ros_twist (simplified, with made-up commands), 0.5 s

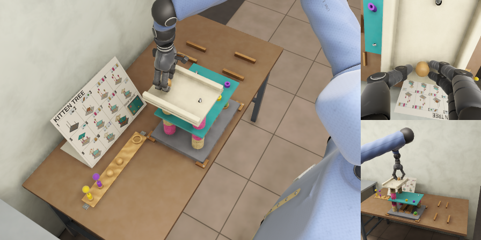R 780 -206 378, 0 0 -100, -31 95 0, 37, tips 0 -31 176, 15 29 178, -15 30 178. Base. Camera 112 474 1501, 37 -42 -83, -76 -65 -1

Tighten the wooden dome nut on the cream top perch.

twist: {linear: {x: 0.005, y: 0.003, z: 0.001}, angular: {x: 0.01, y: 0.01, z: 1.77}}
gripper: {position: 0.038}
thumb: {thumb_x: 0.000, thumb_y: 0.000, thumb_z: 0.000}
index: {index_x: 0.000, index_y: 0.000, index_z: 0.000}
middle: {middle_x: 0.000, middle_y: 0.000, middle_z: 0.000}
cmd_vel: {linear: {x: 0.000, y: 0.000}, angular: {z: 0.000}}
